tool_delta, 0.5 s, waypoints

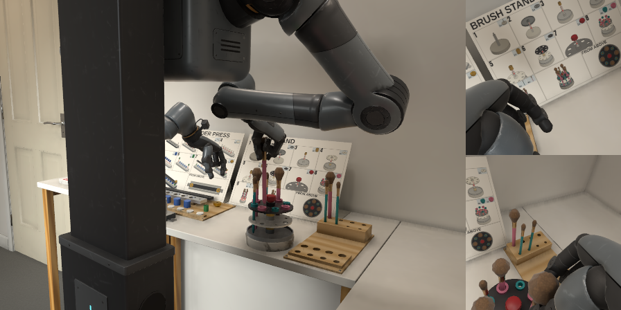R 91 183 1056, -12 91 39, 99 13 1, 1, tips 17 33 123, 24 57 124, 6 45 63, -14 43 57. L -52 274 1247, 20 97 -16, -54 -2 -84, 20, tips 17 -21 123, 26 -71 124, 6 -44 75, -13 -40 67. Base. Camera 1250, 0 17 99, 100 -1 0

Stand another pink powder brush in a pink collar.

R485506540506497503499t502507498i499492497m500500500r500500500 L500500500500500500500t500501500i500501500m500500499r500500500 B500500500
